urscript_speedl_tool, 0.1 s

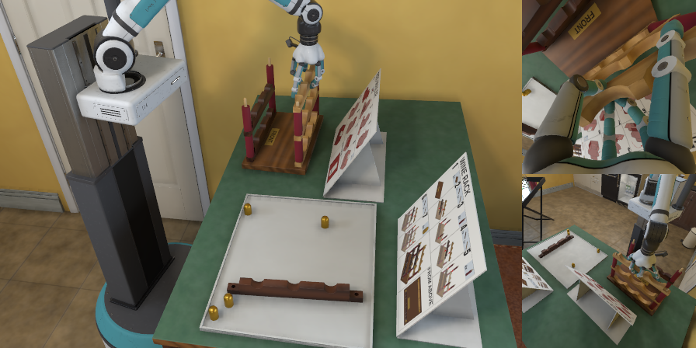R 109 788 1568, -3 100 0, 96 3 -27, 19, tips 0 -19 146, 100 -32 140, 9 14 146, -9 14 145, -90 -29 145. Base. Camera 1043, -4 60 80, 100 7 0

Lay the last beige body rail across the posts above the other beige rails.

speedl(in_tool([0.000, 0.000, 0.000, 0.00, 0.00, 0.00]), a=5)
rq_move(225)
set_thumb([0.000, -0.023, 0.001])
set_index([0.000, 0.000, 0.000])
set_middle([0.008, 0.012, 0.000])
set_ring([-0.008, 0.012, 0.000])
set_little([0.000, 0.000, 0.000])
set_base([0.000, 0.000, 0.00])
